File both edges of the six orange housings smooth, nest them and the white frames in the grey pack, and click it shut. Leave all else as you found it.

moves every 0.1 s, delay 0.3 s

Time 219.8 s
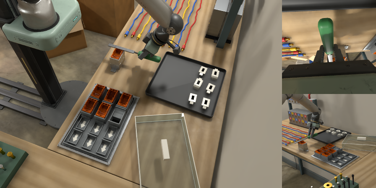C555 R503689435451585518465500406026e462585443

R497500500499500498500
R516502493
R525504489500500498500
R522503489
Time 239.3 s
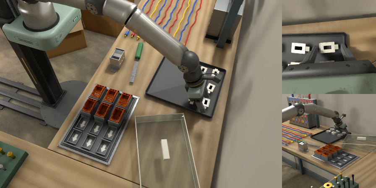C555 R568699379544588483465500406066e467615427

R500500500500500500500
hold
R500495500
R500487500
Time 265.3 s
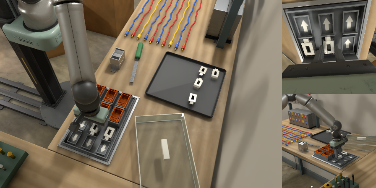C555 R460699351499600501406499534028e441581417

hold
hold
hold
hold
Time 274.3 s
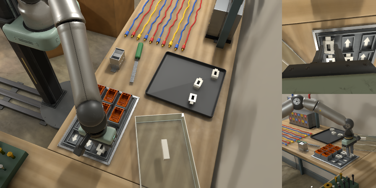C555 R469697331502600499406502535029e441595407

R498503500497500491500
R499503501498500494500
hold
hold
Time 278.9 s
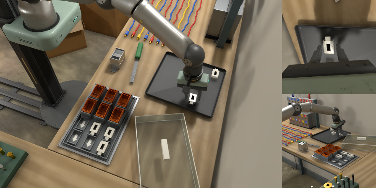C555 R556698386518598494407519530040e473617438

hold
R500499500500500500494
R500491500
R499483499
R492475496
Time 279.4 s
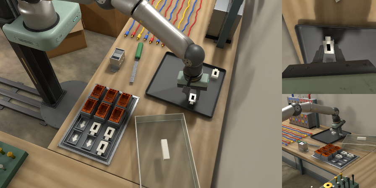C555 R556698386518598494406519529029e473617437

R482473492501501501500
R468478486e490464501
R455487479501501502500
R448491476501501503500
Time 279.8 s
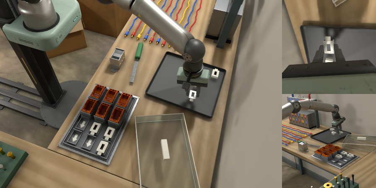C555 R554690385518598494406519529029e471611438

R445492474501500503500
R445494474501500503500
R445496474501501503500
R444498474501501503500
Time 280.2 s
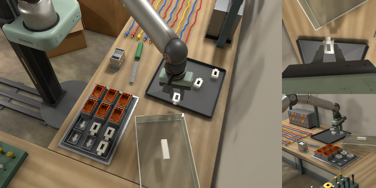C555 R531683373515599496406516531029e462592436

R444499474501501503500
R445501474501501503500
R445502474501501503500
R445503474
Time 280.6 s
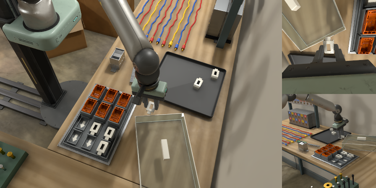C555 R509682363512599497406512532029e455585431

R445505475501500502500
R445508475501500503500
R446509475501501503500
R452509477501501503500
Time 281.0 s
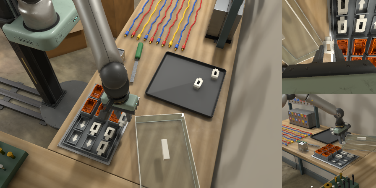C555 R484684351508600498406509533029e446580424

R459508481
R470506486500500502500
R480504491
R492503496
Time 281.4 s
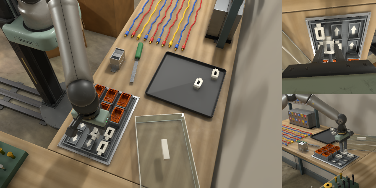C555 R460688339504600499406504534029e437581414

R498501499
hold
hold
R501507499500501500500
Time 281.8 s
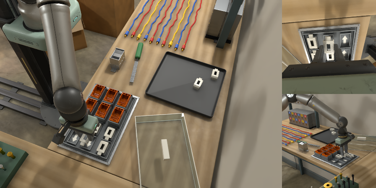C555 R455689337503600499406503534029e435582412

R501514499
R501516499500501501500
R501514499
R501510500500500500500
R500506500
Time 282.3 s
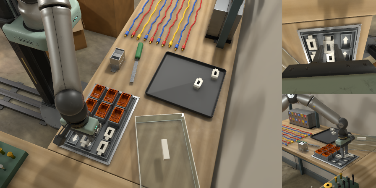C555 R455692337503600500406503535029e436584411

R501503500500500499500
R502502499499500497500
R501501499497500493500
R500502500496500490500
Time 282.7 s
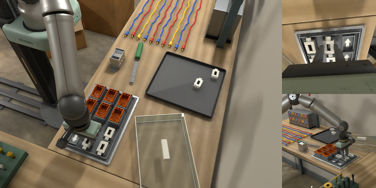C555 R455697337502600499406502535029e437587409

R499503501497500491500
R499503501498500494500
hold
hold
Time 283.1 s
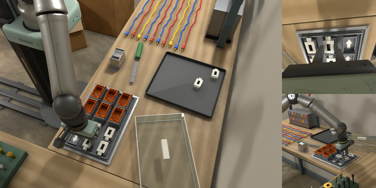C555 R456697336512599496407512535029e432584408

R500500500500500500500
hold
R500500500500500500510
R500501500500500500507
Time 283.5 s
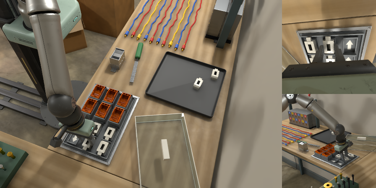C555 R455698337517598494408518534029e429582408

hold
R500500500
R500498500
R500491500
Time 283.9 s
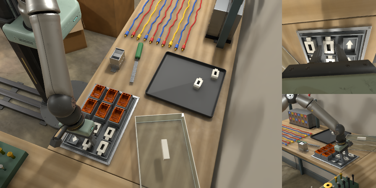C555 R455698337517598494408518534036e429582407

R501482501
R507475505
R516473510500501500504
R531480518
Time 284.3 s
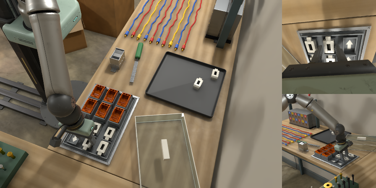C555 R455696337517598494408518534036e429580409

R544489526501501501500
R551494530501502502500
R552495531501502501500
R553496532500502501500
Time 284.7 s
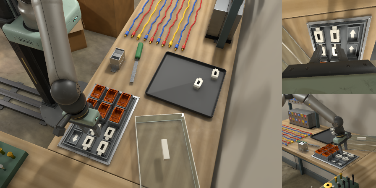C555 R463686341517598494408518535040e431575415

R553498532500502501500
R554500532501502501500
R553501531501502501500
R553502532500502501500
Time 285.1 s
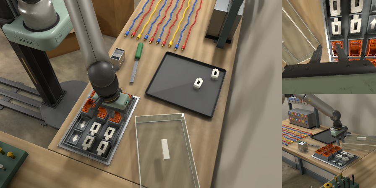C555 R486684355515599494409516538040e443575426

R553502532500502501500
R552504531
R553506531501502500500
R553507532501502501500
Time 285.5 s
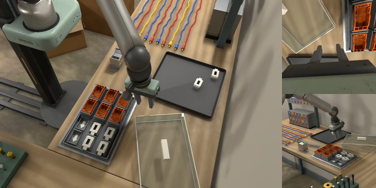C555 R509684370513599495410514541040e455580435

R553508531500502501500
R552509531500502500500
R551510531500502500500
R547511528500502501500
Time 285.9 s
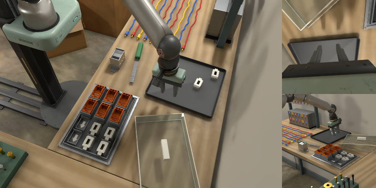C555 R536687386511599495411512544040e468595444

R541510524
R530507516
R519504510501501499500
R509501505
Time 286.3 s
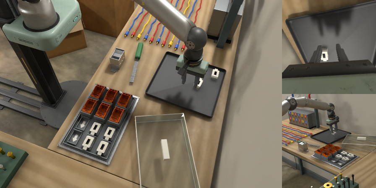C555 R555691398509599495412511547040e474610447

R503500502
hold
hold
R500506500499499500500
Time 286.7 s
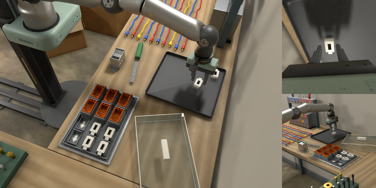C555 R564693404509599495413510548040e476626444

R500511501
R500513501
R500512500
R501507500
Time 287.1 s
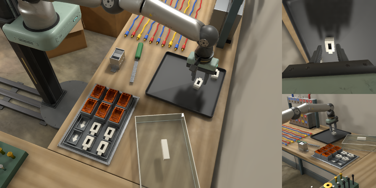C555 R564694404510599495413511548040e477626444

hold
hold
hold
R500500500500500500484
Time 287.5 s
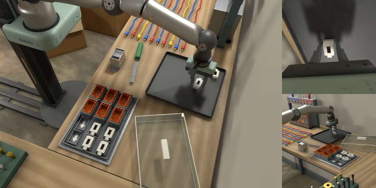C555 R564699404510599495413511547040e477629444

hold
hold
hold
R500499500500500500495
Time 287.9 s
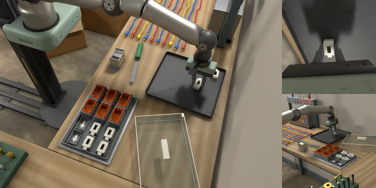C555 R564699404510599495413511547029e477628444

R500491500
R499482499500499500500
R492475496500494500500
R483473493499487500500
R472477488499478500500
R462486483499470500500e483446502
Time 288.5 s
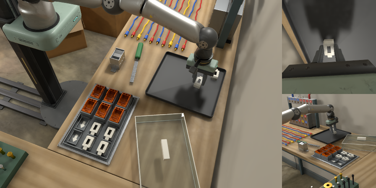C555 R564695404510599495412511547029e477625444

R455491480499464499500e479449494
R451492480498460499500
R448494479498458499500
R448495479498457500500
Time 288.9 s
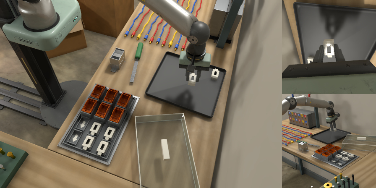C555 R553685398512599497402512516029e472602447

R448496479498457500500
R449497479497458500500
R448498479496458500500
R448498481496458500500
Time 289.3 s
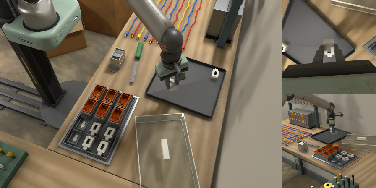C555 R530682389514599502412514455029e459583439

R448499480497457500500
R448500480496457500500
R448501480495458500500
R447501481495459500500
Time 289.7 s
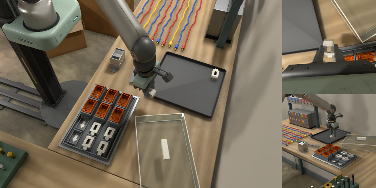C555 R507681380513599505457510410028e445574429

R447503480495458501500
R446504480495458501500
R447506480495459500500
R447507480494460500500
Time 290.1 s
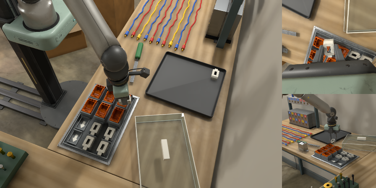C555 R484681371509599506520504402028e430569420

R454507482494464500500
R462507486495470501500
R472506490497478501500
R481504493498486500500
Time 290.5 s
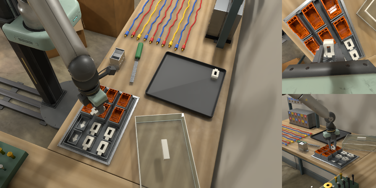C555 R460684361506600502574497433028e414566414

R490502496499493500500
hold
hold
R501500500500500500500
